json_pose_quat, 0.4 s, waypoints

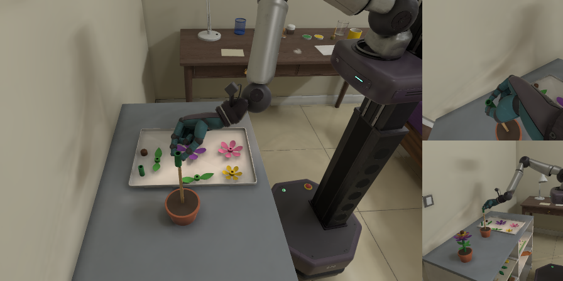R 689 203 1059, 55 62 -56, 75 -67 0, 5, tips 15 31 125, 16 60 126, 6 44 68, -10 41 61, -21 40 55. Base. Camera 710 676 1533, -15 -72 -68, -98 19 2
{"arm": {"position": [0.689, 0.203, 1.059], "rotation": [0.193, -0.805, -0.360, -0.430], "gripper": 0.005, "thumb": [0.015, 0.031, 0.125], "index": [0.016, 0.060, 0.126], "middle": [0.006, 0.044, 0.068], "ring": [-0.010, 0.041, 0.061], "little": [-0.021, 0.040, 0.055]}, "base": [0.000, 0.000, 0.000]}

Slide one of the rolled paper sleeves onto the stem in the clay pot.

{"arm": {"position": [0.687, 0.203, 0.948], "gripper": 0.000, "thumb": [0.016, 0.037, 0.124], "index": [0.017, 0.053, 0.124], "ring": [-0.010, 0.040, 0.061]}}
